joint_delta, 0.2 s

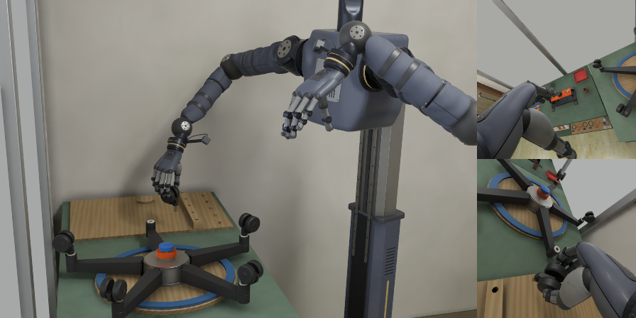R joints 28 79 -68 95 105 -20 -45, 428 -414 144, 1 -2 -100, 80 60 0, 44, tips 17 17 124, 20 76 125, 4 76 125, -13 75 121, -27 72 109. L joints 44 71 -14 130 71 -97 42, 440 330 509, 0 0 -100, -100 0 0, 96, tips 15 12 123, 21 -106 124, 4 -106 125, -13 -107 122, -28 -104 102. Torso joints 900. Base. Camera 1241 1353 796, -50 -82 -27, -86 52 2

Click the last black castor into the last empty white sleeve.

R554494449526260529809486t502535490i500480496m500490498r501494499l500500500 L499501501501501501500500t500500500 B500500500
